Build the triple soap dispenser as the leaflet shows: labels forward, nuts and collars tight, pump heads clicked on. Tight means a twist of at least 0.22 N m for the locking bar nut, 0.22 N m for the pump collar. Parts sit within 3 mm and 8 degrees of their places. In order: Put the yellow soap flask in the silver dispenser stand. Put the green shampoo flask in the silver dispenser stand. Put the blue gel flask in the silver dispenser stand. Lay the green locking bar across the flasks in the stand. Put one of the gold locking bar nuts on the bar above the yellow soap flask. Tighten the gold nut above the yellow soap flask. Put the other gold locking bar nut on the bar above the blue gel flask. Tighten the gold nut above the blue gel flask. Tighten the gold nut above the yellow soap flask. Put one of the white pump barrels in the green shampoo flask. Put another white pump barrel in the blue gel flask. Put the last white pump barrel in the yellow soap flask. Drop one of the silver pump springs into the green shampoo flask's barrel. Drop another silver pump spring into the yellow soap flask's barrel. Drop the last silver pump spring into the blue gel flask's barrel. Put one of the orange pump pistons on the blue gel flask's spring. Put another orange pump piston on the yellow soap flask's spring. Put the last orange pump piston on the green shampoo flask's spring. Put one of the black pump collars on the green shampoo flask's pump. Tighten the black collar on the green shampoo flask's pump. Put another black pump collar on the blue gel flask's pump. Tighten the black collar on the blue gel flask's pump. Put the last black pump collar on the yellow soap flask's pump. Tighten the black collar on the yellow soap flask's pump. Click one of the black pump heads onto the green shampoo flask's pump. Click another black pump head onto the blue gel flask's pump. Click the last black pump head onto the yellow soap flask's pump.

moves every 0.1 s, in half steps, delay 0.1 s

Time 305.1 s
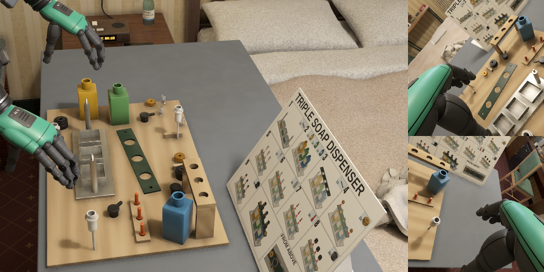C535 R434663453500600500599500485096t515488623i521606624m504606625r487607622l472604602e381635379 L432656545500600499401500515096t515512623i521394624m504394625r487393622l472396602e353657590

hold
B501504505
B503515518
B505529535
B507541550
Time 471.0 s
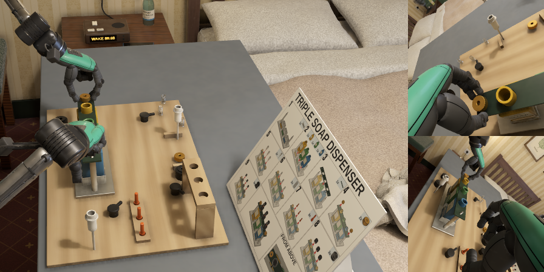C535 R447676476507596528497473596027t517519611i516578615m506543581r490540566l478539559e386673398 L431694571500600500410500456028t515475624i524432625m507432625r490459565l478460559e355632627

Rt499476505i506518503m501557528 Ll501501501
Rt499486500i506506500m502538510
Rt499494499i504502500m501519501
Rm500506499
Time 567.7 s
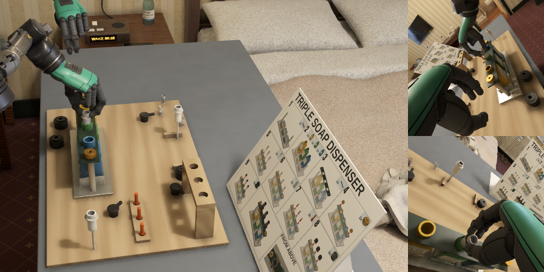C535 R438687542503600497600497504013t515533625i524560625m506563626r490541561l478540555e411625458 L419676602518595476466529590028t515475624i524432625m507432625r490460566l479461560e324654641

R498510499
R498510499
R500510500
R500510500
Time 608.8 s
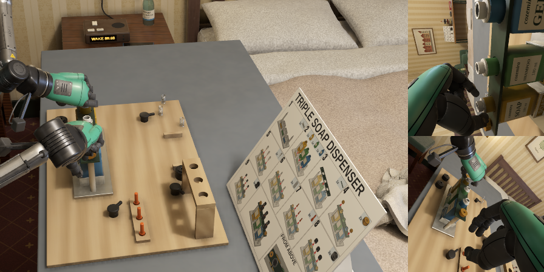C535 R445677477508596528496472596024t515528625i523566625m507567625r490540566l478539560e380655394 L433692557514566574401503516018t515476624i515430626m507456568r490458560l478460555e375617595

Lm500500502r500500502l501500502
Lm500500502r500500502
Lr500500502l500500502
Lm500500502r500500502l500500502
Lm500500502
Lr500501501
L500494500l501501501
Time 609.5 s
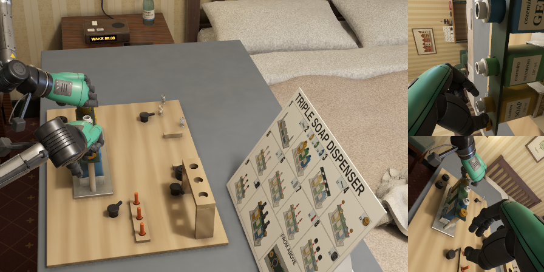C535 R445677477508596528496472596024t515528625i523566625m507567625r490540566l478539560e380655394 L433692557514566574401503516019t515477624i515429626m506456573r490458565l478460559e375617595

L500486500r500501501
L498472499r500501501
L498460499
L498458499
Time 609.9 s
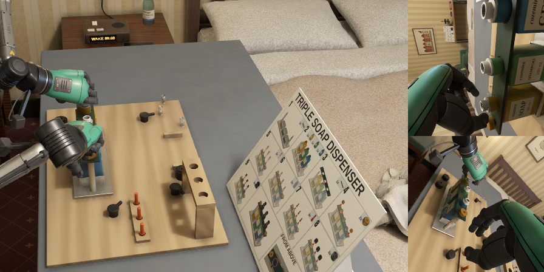C535 R446677477508596528496472596024t515528625i523566625m507567625r490540566l478539560e380655394 L433689557514566574401504516019t515477624i515429626m506457574r490459566l479461560e374616596

L500466500e483484502
L499480502
L500490500
hold
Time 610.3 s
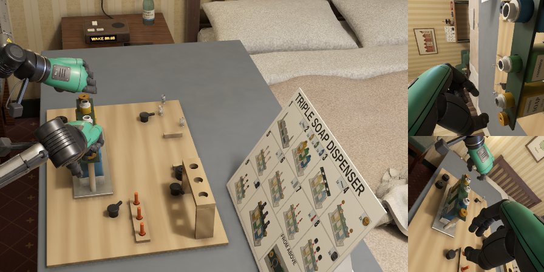C535 R445677477508596528496472596024t515528625i523566625m507567625r490540566l478539560e380655394 L433682557514565574401504516019t515477624i515429626m506457574r490460566l479461560e371613596

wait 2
Lt500501500i500498500m500500501
Lt500508501i501490501m499499510
Lt500521502i501478502m498491532
Lt500529499i504475500m497456547
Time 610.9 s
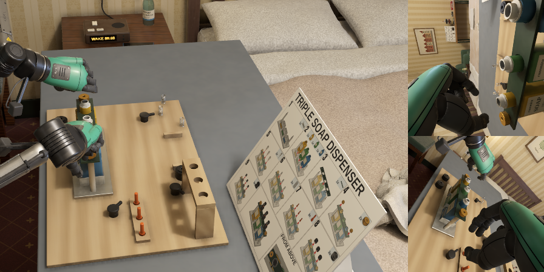C535 R445677477508596528496472596024t515528625i523566625m507567625r490540566l478539560e380655394 L433682557514565574401503516022t515479625i515426626m506457577r490460566l479461560e371613596

Lt500526497i506479497m498442538
Li507487497m502451516
Lm503475501
hold
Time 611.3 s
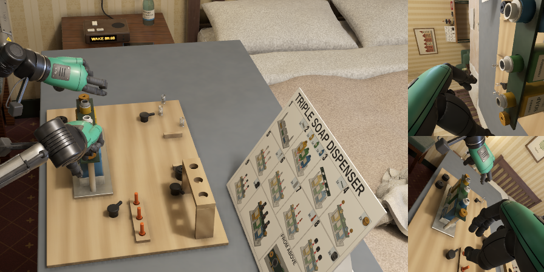C535 R445677477508596528496472596024t515528625i523566625m507567625r490540566l478539560e380655394 L433682557514565574401503516094t515510624i521400626m504402626r490460566l479461560e371613596

hold
hold
L507504508496500500500t500493501i500503501m500503500
L518510518490500502500t500488501i500508501m500509500
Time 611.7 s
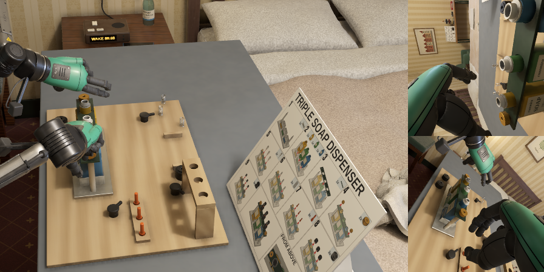C535 R445677477508596528496472596024t515528625i523566625m507567625r490540566l478539560e380655394 L433682557514565574401503516096t515512623i523395624m506394625r490460566l479461560e371613596

L531518532483500502500t500485501i500512501m500513501
L545524543476500503500t500487500m500513500
L558532557469500504500t500487500i501504498m500512500
L568536564463500506500t500486500i501506499m500512500e484548566
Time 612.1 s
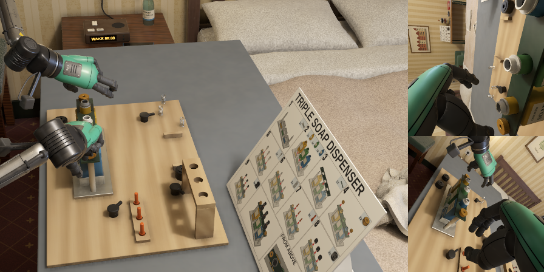C535 R445677477508596528496472596024t515528625i523566625m507567625r490540566l478539560e380655394 L439686562512574566401503515073t515496624i523408627m506407625r490460566l479461560e370618604

L572540571461500507500t500485500i500510500m500512500e482550561
L572542571460500504500t500488500i500512500m500512500e484550553
L572544571460500504500t500491500i500511500m500512500
L573542572460500504500t500499500i500511500m500511500
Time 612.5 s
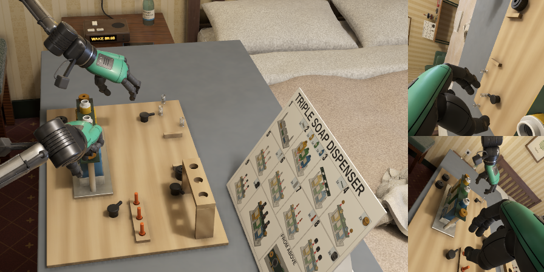C535 R445677477508596528496472596024t515528625i523566625m507567625r490540566l478539560e380655394 L454695575508590543401502514044t515479624i524418626m506422625r490460566l479461560e367628617

L572542573461500505500t500498500i500512500m500505500
L570542570461500505500t500499500i500501500l500500499
L563538562465500502500t500493499i500501499m500503499r500500498l500500498
L554530553470500501500t500498500i500503500m500501500r500501500l500499500
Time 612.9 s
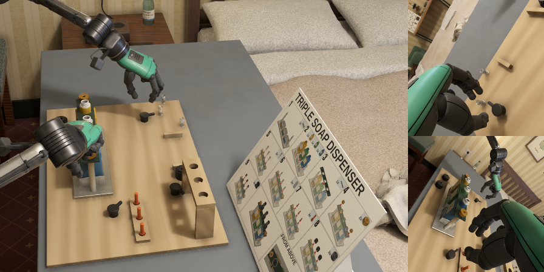C535 R445677477508596528496472596024t515528625i523566625m507567625r490540566l478539560e380655394 L469704589503599517401501513029t515475624i524430626m506431625r490460566l479461560e368641622

L539520538479500501500t500498499i500505499m500502499r500500499l500499500
L524514524487502500500t500501500i500501500m500500501r500500501l500500501e514522494
L511506510i500501500e509508496
L503502504498500499500e504498497
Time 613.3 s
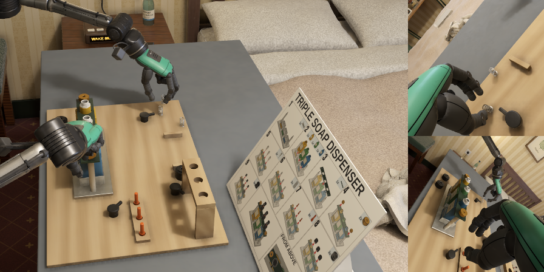C535 R446677477508596528496472596024t515528625i523566625m507567625r490540566l478539560e380655394 L478709597501600500401501513024t515472624i524432625m506433625r490460565l478461559e372649621

hold
Lm500500499
L500498500
L500498500
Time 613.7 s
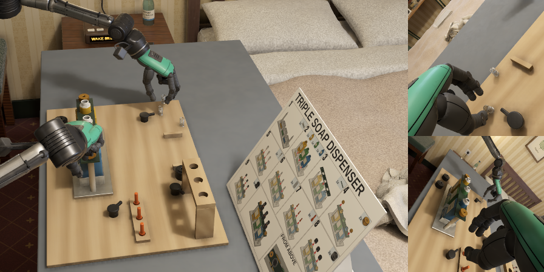C535 R446677477508596528496472596024t515528625i523566625m507567625r490540566l478539560e380655394 L479710597501600500401501513024t515473624i524433625m506433625r490460566l478461560e372648621

L500502500t500499500i500501500m500501500
L501512498r500500499l501500498
L499524497499500502500m501500500r500499500l501500500
L498532499t500499500i500501500m500501500r500500499l500500499
L500530500r500500501l500500501
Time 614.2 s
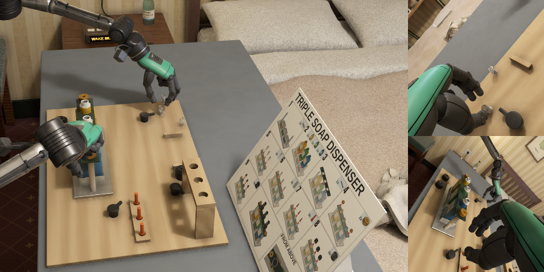C535 R445677477508596528496472596024t515528625i523566625m507567625r490540566l478539560e380655394 L479712597501600499401501513023t515472624i524434625m506434625r490460565l479461559e373650621

L500522500t500499500r500500499l500500499
L500512500t500501500r500500501l500500501
hold
hold
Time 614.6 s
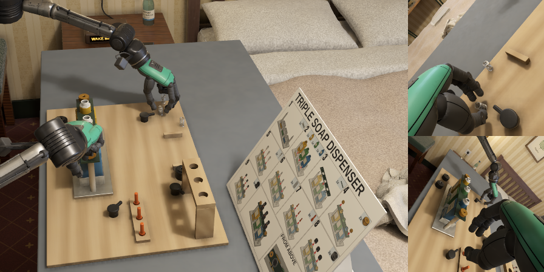C535 R445677477508596528496472596024t515528625i523566625m507567625r490540566l478539560e380655394 L479717597501600499401501513021t515471624i524434625m506435625r490460565l479461559e373652621

Lt500498500i500502500m500502500
Lt500496500i500505500m500504500
Lm500504500
Lt500497500i500505500m500504500
Lt500497500i500505500m500504500
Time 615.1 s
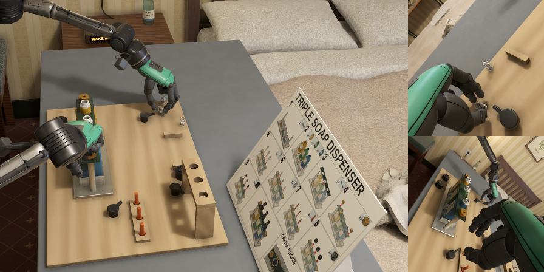C535 R445677477508596528496472596024t515528625i523566625m507567625r490540566l478539560e380655394 L479717597501600499401501513015t515469624i524439625m506438625r490460566l478461560e373652621

Lt500497500i500505500m500504500
Lt500497500i500505500m500505500
Lt500497500i500505500m500505500
Lt500501500i500505500m500499500
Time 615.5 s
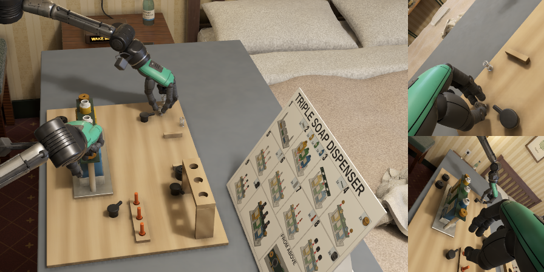C535 R445677477508596528496472596024t515528625i523566625m507567625r490540566l478539560e380655394 L479717597501600499401501513008t515466624i524444626m506443625r490460566l478461560e373652621

Lt500498499i500500499m500501499r500500499l501500499
L498500499r500500498l501500498
Lt500496499i500500499m500503499
Li500501500r500499498l500499498
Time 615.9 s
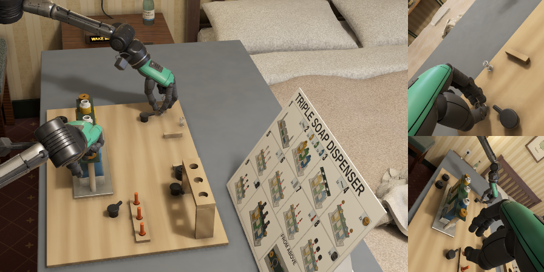C535 R445677477508596528496472596024t515528625i523566625m507567625r490540566l478539560e380655394 L479717597501600499401501513006t516466624i524447625m506443626r490460565l479461559e373652621

Lm500503499
Lt499498500
hold
hold
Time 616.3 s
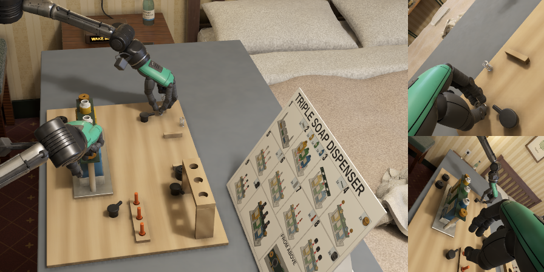C535 R445677477508596528496472596024t515528625i523566625m507567625r490540566l478539560e380655394 L479717597501600499401501513005t516466624i524448625m506443626r490459564l479460557e373652621

hold
L499490497
L496480494
L489468483
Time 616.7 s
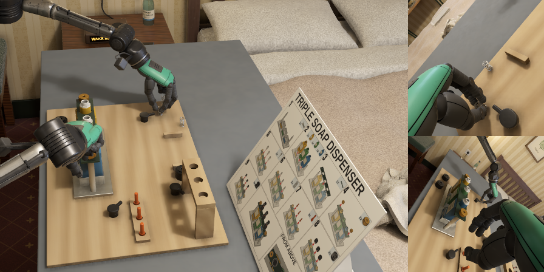C535 R445677477508596528496472596024t515528625i523566625m507567625r490540566l478539560e380655394 L478717597501600499401501513005t515466624i524448625m506443626r490459563l479460557e373652621

L477462470
L466454453
L456450441e478460509
L450450431e478460507
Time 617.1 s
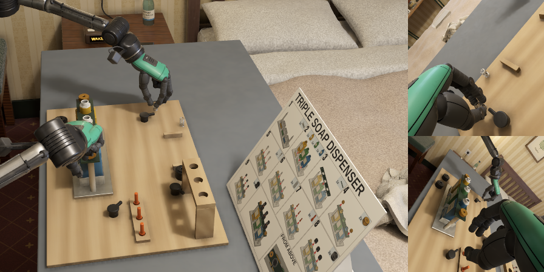C535 R446677477507596528496472596024t515528625i523566625m507567625r490540566l478539560e380655394 L474709591501600499401501513005t515466624i524448625m506443626r490459563l479460557e370647623

L445454427e480464503
L445456422e481466502
L445456422e486466497
L445456422e489470495
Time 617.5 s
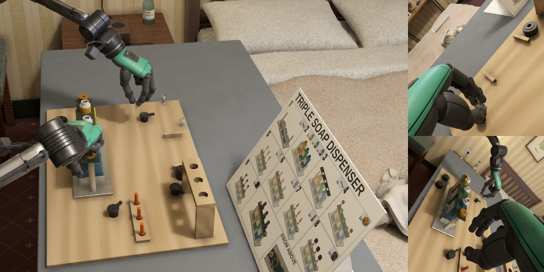C535 R445677477507596528496472596024t515528625i523566625m507567625r490540566l478539560e380655394 L463699576501600499401501513005t515466624i524448625m506443626r490459563l479460557e365639624

L445456422497502501500e491468491
L445458422
L445454422
L445460424
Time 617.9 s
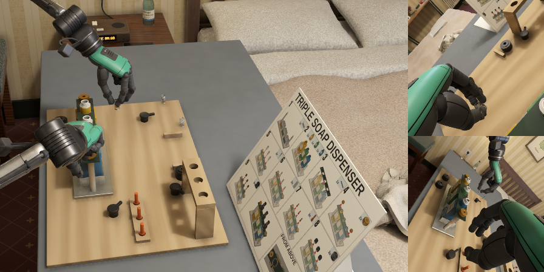C535 R446677477507596528496472596024t515528625i523566625m507567625r490540566l478539560e380655394 L451690559502600499401502513005t515466624i524448625m506443626r490459563l479460557e363632622

L447464428
L455474439
L466482453e502472479
L478492468e504482484
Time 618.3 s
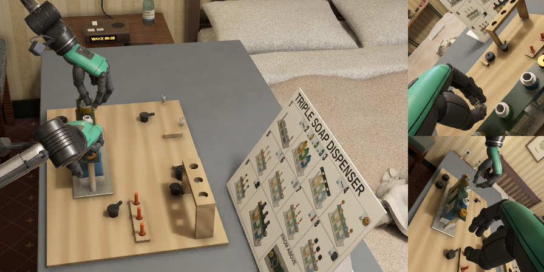C535 R445677477508596528496472596024t515528625i523566625m507567625r490540566l478539560e380655394 L440683545501600499401502513005t515466624i524448625m506443626r490459563l479460557e364626618

L487498482
L495502493
hold
hold
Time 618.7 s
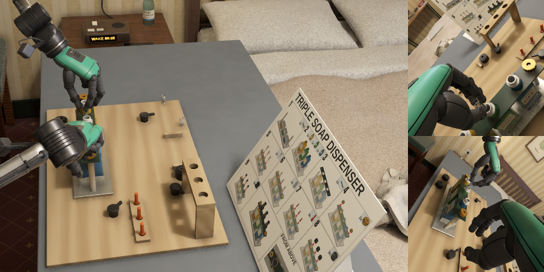C535 R445677477508596528496472596024t515528625i523566625m507567625r490540566l478539560e380655394 L437682540501600499401501514005t515466624i524448625m506443626r490459563l479460557e364624616

hold
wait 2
L500506500499500502500
L502512501497500501500
L502510501497500501500
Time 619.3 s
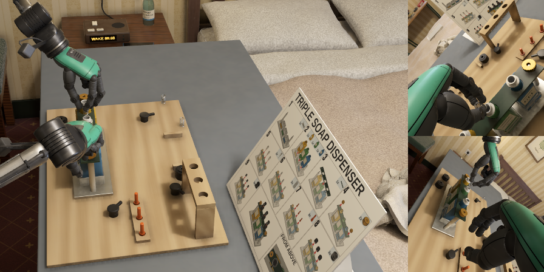C535 R445677477508596528496472596024t515528625i523566625m507567625r490540566l478539560e380655394 L437682540500600498401501514005t515466624i524448625m506443626r490459563l479460557e364624616

hold
Lt500497499r500500499
hold
hold
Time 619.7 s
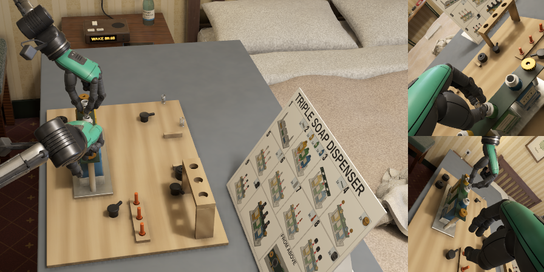C535 R445677477508596528496472596024t515528625i523566625m507567625r490540566l478539560e380655394 L437684540500600497401500514005t515466624i524448625m506443626r490459563l479460557e365625616

L501502498501500498500
L499506497
L499510497503500499500
L500510500
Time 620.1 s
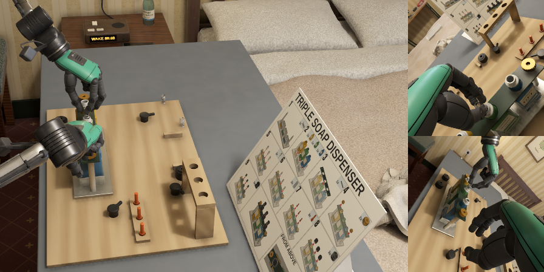C535 R445677477508596528496472596024t515528625i523566625m507567625r490540566l478539560e380655394 L437684540501600497401501514005t516466624i524448625m506443626r490459563l479460557e365625616

L500510500
L498508499
L498506499
hold
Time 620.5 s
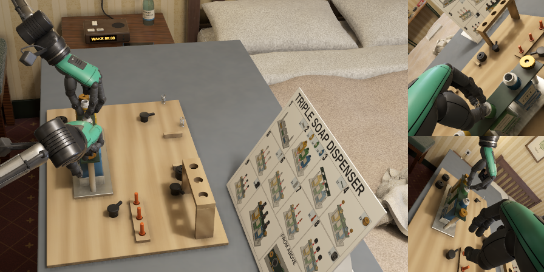C535 R445677477508596528496472596024t515528625i523566625m507567625r490540566l478539560e380655394 L437687540501600498401501514005t516466624i524448625m506443626r490459563l479460557e366625616

hold
hold
Lm500502499
Lt500499500m500501500
Lt500501500i500499500m500499500
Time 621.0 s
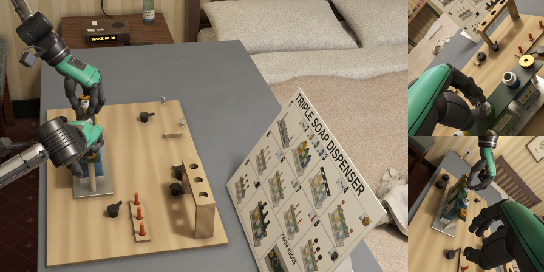C535 R445677477508596528496472596024t515528625i523566625m507567625r490540566l478539560e380655394 L437687540501600498401501514005t516466624i524448625m506443626r490459563l479460557e366626616

Lt500502500i500498500m500499500
Lt500502500i500497500m500498500
Lt500503500i500497500m500497500
Lt500505500i500492501m500493500r500500501
